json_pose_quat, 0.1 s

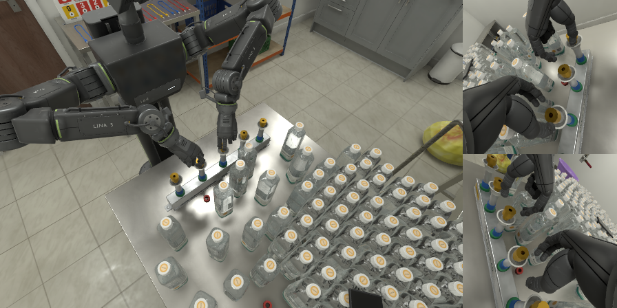R 446 -74 201, -4 -4 -100, 80 60 -6, 36, tips 11 15 105, 20 64 105, 5 63 105, -9 34 52, -19 34 47. L 448 57 204, -11 9 -99, -76 64 14, 37, tips 13 -15 105, 20 -64 106, 5 -64 105, -8 -34 55, -18 -33 50. Base. Camera 831 -242 823, -43 38 -82, 64 77 3
{"right": {"position": [0.446, -0.074, 0.201], "rotation": [0.008, -0.449, -0.893, 0.028], "gripper": 0.036, "thumb": [0.011, 0.015, 0.105], "index": [0.020, 0.064, 0.105], "middle": [0.005, 0.063, 0.105], "ring": [-0.009, 0.034, 0.052], "little": [-0.019, 0.034, 0.047]}, "left": {"position": [0.448, 0.057, 0.204], "rotation": [0.030, 0.421, -0.904, -0.066], "gripper": 0.037, "thumb": [0.013, -0.015, 0.105], "index": [0.020, -0.064, 0.106], "middle": [0.005, -0.064, 0.105], "ring": [-0.008, -0.034, 0.055], "little": [-0.018, -0.033, 0.050]}, "base": [0.000, 0.000, 0.000]}

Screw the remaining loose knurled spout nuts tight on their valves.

{"right": {"position": [0.448, -0.111, 0.213], "rotation": [0.011, -0.261, -0.964, 0.054], "thumb": [0.012, 0.015, 0.104], "index": [0.020, 0.063, 0.105], "ring": [-0.009, 0.034, 0.053], "little": [-0.018, 0.033, 0.048]}, "left": {"rotation": [0.030, 0.421, -0.904, -0.065], "gripper": 0.036, "thumb": [0.013, -0.014, 0.105], "middle": [0.005, -0.065, 0.105], "little": [-0.018, -0.033, 0.049]}}
